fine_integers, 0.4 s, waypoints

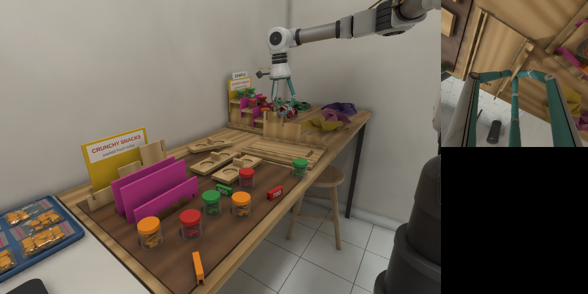R 506 -466 129, -8 2 -100, 5 -100 -2, 8, tips 0 -14 199, 8 5 198, -5 5 198. Base. Camera 73 414 370, 62 -70 -36, -76 -65 -6
50611,-46638,12947,-31172,-731,1319,759,0,-1396,19870,810,509,19760,-516,481,19824,0,0,0

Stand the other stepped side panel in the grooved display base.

50549,-46671,13003,-31171,-727,1311,2313,0,-1847,19973,1483,892,19880,-1552,892,19929,5,2,0
